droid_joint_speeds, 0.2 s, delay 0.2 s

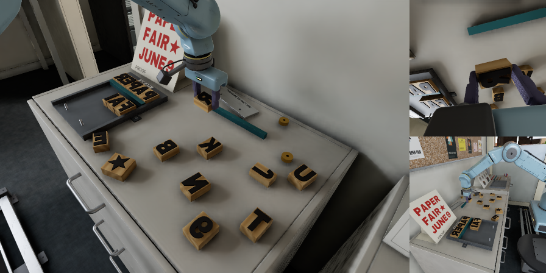R joints -17 53 -10 72 -8 63 -12, 690 132 76, 5 -1 -100, 4 -100 1, 51. Torso joints 410. Base. Camera 305 -266 434, 53 52 -67, 71 -70 2

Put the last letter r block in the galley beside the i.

[-0.65, 0.06, -0.42, 0.04, 0.40, 0.10, 1.71, 0.41, 0.000, 0.000, 0.000, 0.00]
